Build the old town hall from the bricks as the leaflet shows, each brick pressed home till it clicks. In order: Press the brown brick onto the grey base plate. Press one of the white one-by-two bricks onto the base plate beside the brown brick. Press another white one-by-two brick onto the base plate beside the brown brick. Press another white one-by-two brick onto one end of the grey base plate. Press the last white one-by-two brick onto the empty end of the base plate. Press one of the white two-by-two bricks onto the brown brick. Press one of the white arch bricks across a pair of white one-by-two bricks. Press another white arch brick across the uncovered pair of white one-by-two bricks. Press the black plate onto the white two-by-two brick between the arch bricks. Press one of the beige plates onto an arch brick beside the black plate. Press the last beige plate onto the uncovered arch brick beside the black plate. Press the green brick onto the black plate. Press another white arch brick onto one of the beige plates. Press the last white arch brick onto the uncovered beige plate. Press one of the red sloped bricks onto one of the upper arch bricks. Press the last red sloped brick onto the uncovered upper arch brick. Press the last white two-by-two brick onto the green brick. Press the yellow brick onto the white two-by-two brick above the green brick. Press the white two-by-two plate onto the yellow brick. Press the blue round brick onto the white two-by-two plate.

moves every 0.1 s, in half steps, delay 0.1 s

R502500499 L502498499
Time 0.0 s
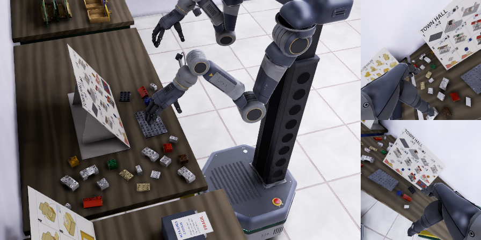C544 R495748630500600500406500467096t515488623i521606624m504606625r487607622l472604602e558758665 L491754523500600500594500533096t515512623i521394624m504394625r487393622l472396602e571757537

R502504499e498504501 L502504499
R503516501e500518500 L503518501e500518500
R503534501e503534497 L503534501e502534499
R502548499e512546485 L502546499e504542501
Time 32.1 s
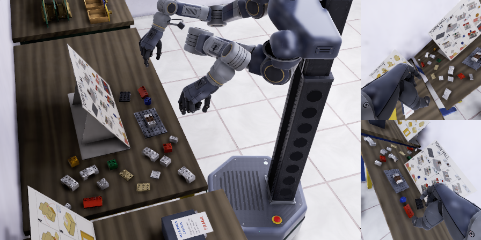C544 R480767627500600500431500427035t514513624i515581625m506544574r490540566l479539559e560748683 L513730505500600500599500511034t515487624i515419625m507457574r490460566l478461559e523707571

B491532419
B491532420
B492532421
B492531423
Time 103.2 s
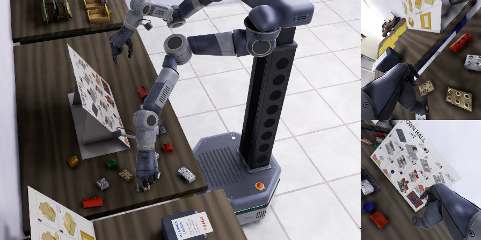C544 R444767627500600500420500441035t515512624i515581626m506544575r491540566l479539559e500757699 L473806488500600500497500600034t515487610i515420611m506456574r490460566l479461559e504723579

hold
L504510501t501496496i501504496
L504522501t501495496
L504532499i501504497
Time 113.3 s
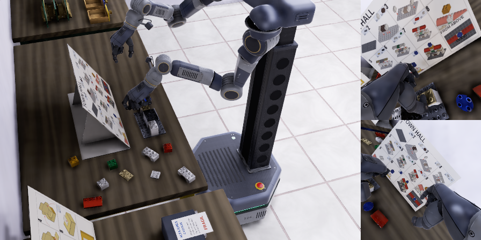C544 R445767628500600500419500441035t515512624i515581626m506544575r491540566l479539559e501757699 L462800583500600501592500538032t514484607i516419611m506456574r490460566l478461559e559775589

L502530495
L504500494t503505505
L504470494t503506505
L501466497
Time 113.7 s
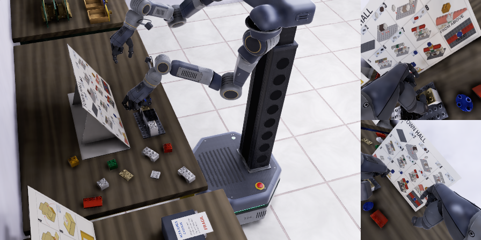C544 R444768627500600500420500440035t515512624i515581626m506544575r491540566l479539559e501757699 L462799583502600501592498538035t515487611i516419611m506456574r490460566l478461559e558775590

R506494500 L504480501t500500499
Lt499498498
hold
L503498497
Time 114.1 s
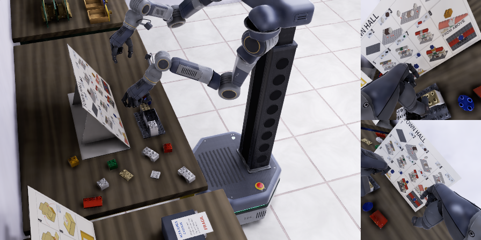C544 R444767627500600500420500440035t515512624i515581626m506544575r491540566l479539559e501757699 L462796583500600500592500538036t516488610i516419611m506456574r490460566l478461559e558775590

L506498487500498500500
L510498475500496500500
L517496453500492500500
L526496429500488500500e509506490
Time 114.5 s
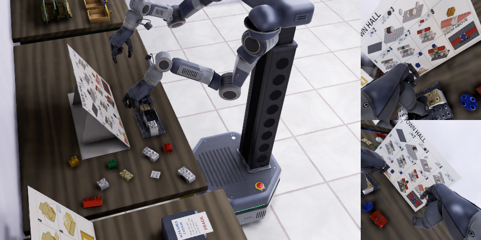C544 R444767627500600500420500440035t515512624i515581626m506544575r491540566l479539559e501757699 L463795579500600500592500540035t515487610i516419611m506456574r490460566l478461559e559776588

L529496404500484500500
L530494387500482500500
L522492379500480500500
L515494376498478501500
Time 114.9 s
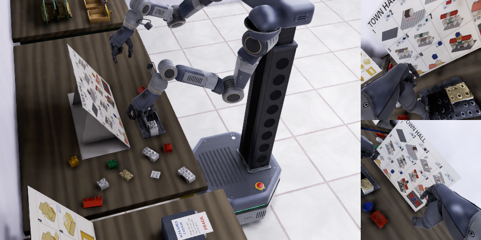C544 R444767627500600500420500440035t515512624i515581626m506544575r491540566l479539559e501757699 L469794557500600500586500551035t515487610i516419611m506456574r490460566l478461559e559777585

L502494376498480501500
L490494378500480500500
L474494382500482500500e428478466
L460496383498482501500e431476444
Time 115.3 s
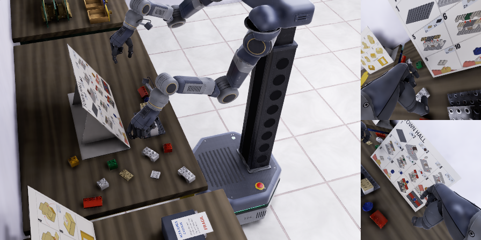C544 R444767627500600500420500440035t515512624i515581626m506544575r491540566l479539559e501757699 L468793530500600501577499564035t515487610i516419611m506456574r490460566l478461559e547773581

L455508387498482501500e433472443
L456522395499484503500
L465540421499490503500
L478552451498494501500
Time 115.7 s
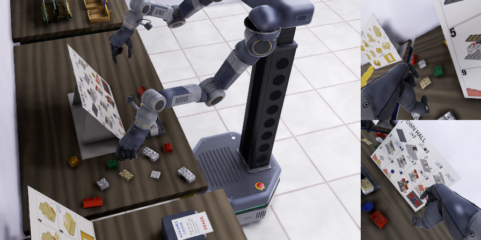C544 R444767627500600500420500440035t515512624i515581626m506544575r491540566l479539559e501757699 L458796506500600501569499573035t515487610i516419611m506456574r490460566l478461559e534767570

L488546479498496501500
L497532497
L501516502
hold
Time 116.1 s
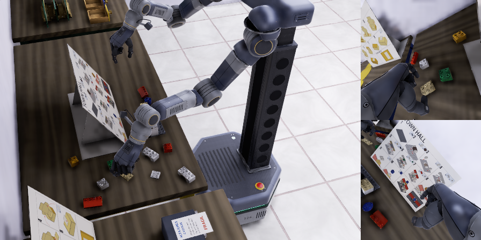C544 R444767627500600500420500440035t515512624i515581626m506544575r491540566l479539559e501757699 L456805501500600500567499574035t515487610i516419611m506456574r490460566l478461559e534767569

hold
hold
hold
L502510499t501496497i501505497
L504524499t501495497
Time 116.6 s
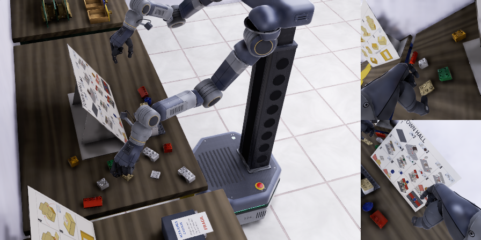C544 R444767627500600500420500440035t515512624i515581626m506544575r491540566l479539559e501757699 L456806502500600500567500574035t515487610i516419611m506456574r490460566l478461559e534767569

L504534499i501505497
L502534499t501496499i500503499
L502524499t501495499i501505499
L503512501i500505500
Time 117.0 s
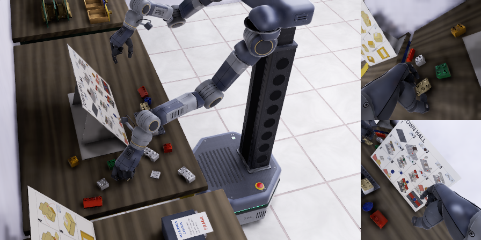C544 R444767627500600500420500440035t515512624i515581626m506544575r491540566l479539559e501757699 L456813501500600500567500574026t516482607i516425608m506456574r490460566l478461559e536768568

L503504501t500496500i500505500
Lt500498500i500505500
Li501505500
Lt500499500i500505500
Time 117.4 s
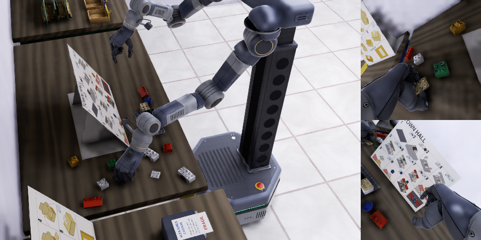C544 R444767627500600500420500440035t515512624i515581626m506544575r491540566l479539559e501757699 L456814501500600500567500574018t517477607i517431608m506456574r490460566l478461559e536768568

Lt501497500i501505500
Lt500499499i500501499
Lt500497498i500502498m500500498r500500498l501500498
L502500499t500496498i500503498m500500497r500500497
Lt500495499i501505499m500500497l501499497
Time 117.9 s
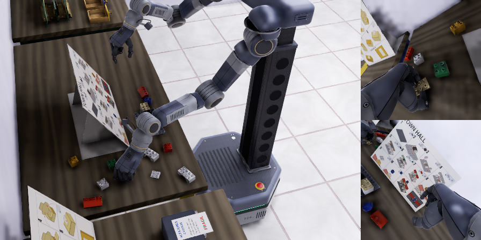C544 R444767627500600500420500440035t515512624i515581626m506544575r491540566l479539559e501757699 L456814501500600500567500574016t517476606i517433607m506456573r490460565l479461558e536768568

Lt500496499m500500497r500500497
L503498501t500497499i501506498m500500497r500500497l501499498
L503492501m500500497l500500498
L502482499m500500497r500500497l500500498
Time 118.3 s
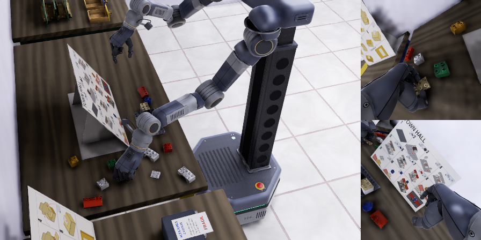C544 R444767627500600500420500440035t515512624i515581626m506544575r491540566l479539559e501757699 L456814501500600500567500574016t517475607i517433608m506456569r490459562l479460556e536768568

L502460499
L503444501m500500497r500499497l500499498
L501438502
L500442500m500500497r500499497l500499498
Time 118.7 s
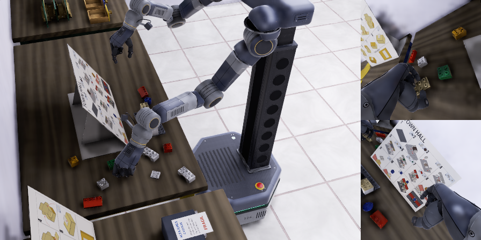C544 R444767627500600500420500440035t515512624i515581626m506544575r491540566l479539559e501757699 L456805501500600500567500574016t517475607i517433608m506456566r490459559l478460553e534767569

L502456499
L502474499
L502486499m500499499r500499499l500499499
hold
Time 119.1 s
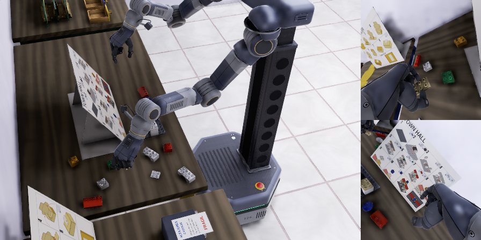C544 R444767627500600500420500440035t515512624i515581626m506544575r491540566l479539559e501757699 L456797501500600500567500574016t517475607i517433608m506456564r490459557l478459552e532765568

hold
hold
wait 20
L501492502493498505500
L501484502486494507500
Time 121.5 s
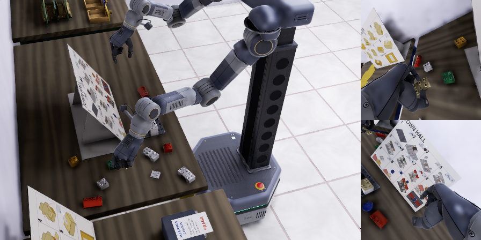C544 R444767627500600500420500440035t515512624i515581626m506544575r491540566l479539559e501757699 L456796501500600499567501574016t517475607i517433608m506455563r490458556l478458551e533766569

L501476502477490513500t498497498r499499500
L501470504471490515500
L503466503470490517500
L503466503469492520500
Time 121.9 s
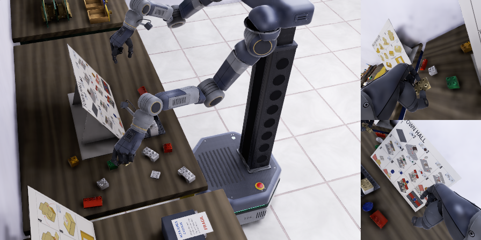C544 R444767627500600500420500440035t515512624i515581626m506544575r491540566l479539559e501757699 L456791501491598481561521577016t516475607i517433608m506455563r490457556l478458551e540770573

L501468504470494522500
L502470506470496522500
L504470505470500522500
L506470504472504523500
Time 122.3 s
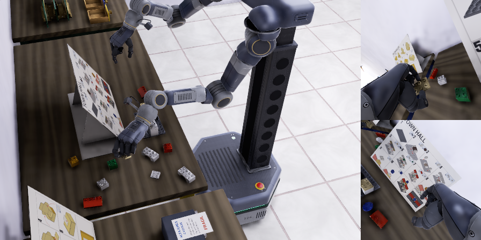C544 R444767627500600500420500440035t515512624i515581626m506544575r491540566l479539559e501757699 L455784501477588458552547571016t516475607i517433608m506455563r489457556l478458551e550775575

L506472506473506525500
L507472508473510525500
L506474511475514524500
L509474512477516523500
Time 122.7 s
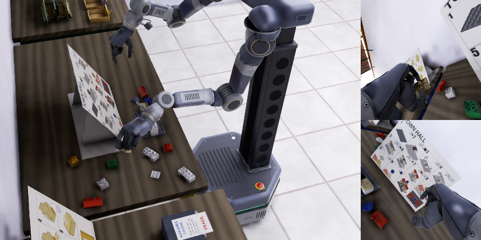C544 R444767627500600500420500440035t515512624i515581626m506544575r491540566l479539559e501757699 L456777502460572444546569556016t516475607i517433608m506455563r489457556l478458551e561778575

L511476513480520522500
L512476515482524521500
L515480518486530520500
L516482522491532516500
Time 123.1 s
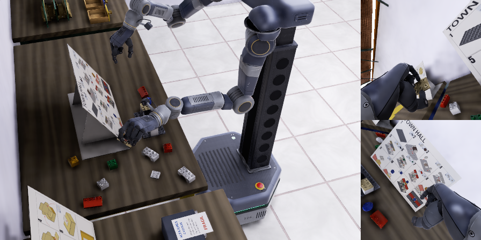C544 R444767627500600500420500440035t515512624i515581626m506544575r491540566l479539559e501757699 L457771505440555442541583537016t516475607i517433608m506455563r489457556l478458551e571780573

L516488522497530510500
L514490522501528504500
L515490524504528501500
L516494528508528497500
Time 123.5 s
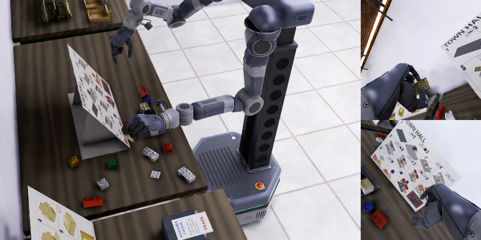C544 R444767627500600500420500440035t515512624i515581626m506544575r491540566l479539559e501757699 L459769511425551457543586526016t516475607i517433608m506455563r489457556l478458551e578780573

L519498529512528491500
L520504533515526484500
L519508536520524480500
L518512538521520475500
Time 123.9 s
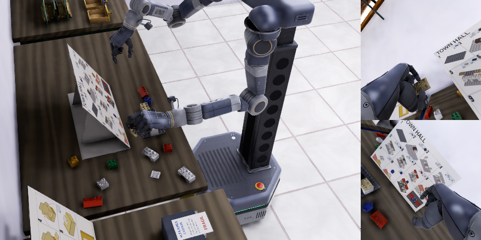C544 R444767627500600500420500440035t515512624i515581626m506544575r491540566l479539559e501757699 L463769519423560478556580524016t516475607i517433608m506455563r489457556l478458551e581780573

L521514539520516474500t501497498
L521518541521512471500
L519520542521510469500
L517522543519506470500
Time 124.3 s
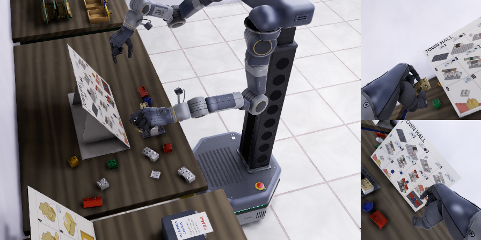C544 R444767627500600500420500440035t515512624i515581626m506544575r491540566l479539559e500757699 L467774528436577497573562528016t517475607i517433608m506455563r489457556l478458551e580780573

L517524543518504468500
L518526544515502465500
L519528546511500464500
L519532548506498464500
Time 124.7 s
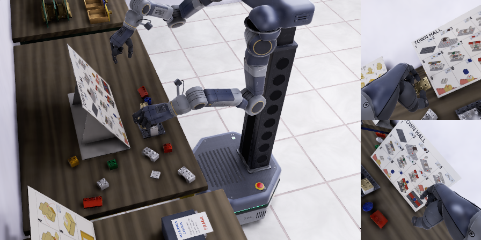C544 R444767627500600500420500440035t515512624i515581626m506544575r491540566l479539559e500757699 L472780538457590508587538533016t517475607i517433608m506455563r489457556l478458551e578780573

L519534548504498463500
L519536548499498462500
L520536550493498464500
L519538548486498467500
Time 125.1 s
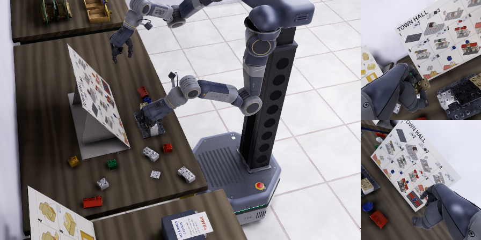C544 R444767627500600500420500440035t515512624i515581626m506544575r491540566l479539559e500757699 L477789549484598509593512535016t517475607i517433608m506455563r489457556l478458551e574780573

L516540545484500472500
L507540536489502483500
L500536523
L499522509
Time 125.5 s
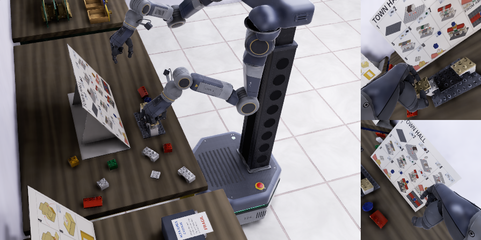C544 R444767627500600500420500440035t515512624i515581626m506544575r491540566l479539559e500757699 L480798557501600500594499534016t517475607i517433608m506455563r489457556l478458551e574780572

hold
hold
L503498501
L503500501503500501500
L500502500508502504500
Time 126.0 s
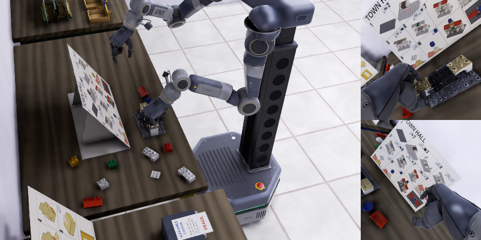C544 R444767627500600500420500440035t515512624i515581626m506544575r491540566l479539559e501757699 L479799558501600500594499534016t517475607i517433608m506455563r489457556l478458551e575780572

L497506499514502503500
L498508501511502502500
L500506500
L503504501
